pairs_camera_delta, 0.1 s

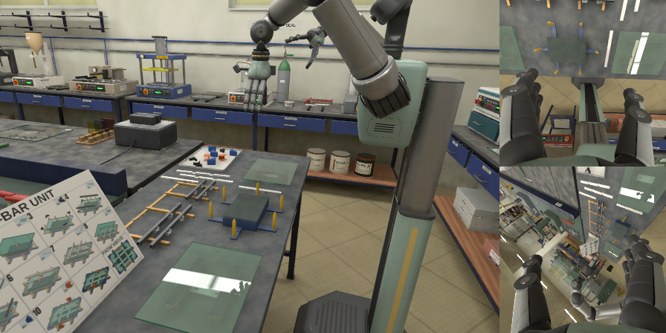R 230 -531 1445, -72 67 -16, 68 73 2, 126, tips 0 -75 145, 23 74 147, 0 74 147, -23 74 147. L 33 -222 1103, -3 93 36, 31 -33 89, 126, tips 0 76 145, 23 -74 147, 0 -74 147, -23 -74 147. Base. Camera 1456, 3 -93 -36

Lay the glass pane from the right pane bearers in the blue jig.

R: position x=-21 y=+27 z=+5 rotation rx=+2.8 ry=-8.7 rz=+1.9 thumb thumb_x=+0 thumb_y=+0 thumb_z=+0 index index_x=+0 index_y=+0 index_z=+0 middle middle_x=+0 middle_y=+0 middle_z=+0 ring ring_x=+0 ring_y=+0 ring_z=+0 | L: position x=+0 y=+0 z=+0 | base forward=+0 left=+0 turn_left=+0.0
